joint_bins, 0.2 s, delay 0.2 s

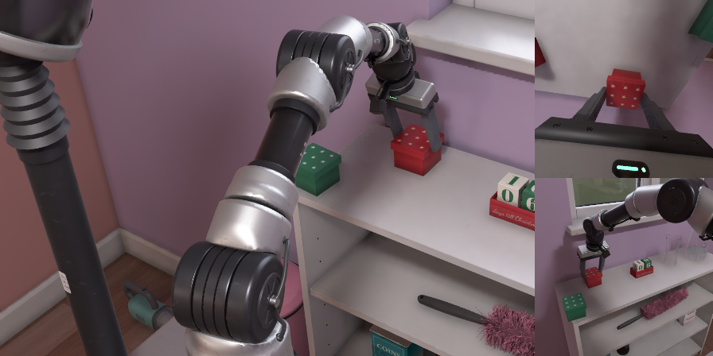R joints -16 61 2 56 -11 43 23, 748 189 63, 35 0 -94, 0 100 0, 77. Torso joints 236. Camera -532 -634 1052, 59 57 -57, 64 -76 -11

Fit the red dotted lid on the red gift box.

128 128 128 128 128 128 128 204 128
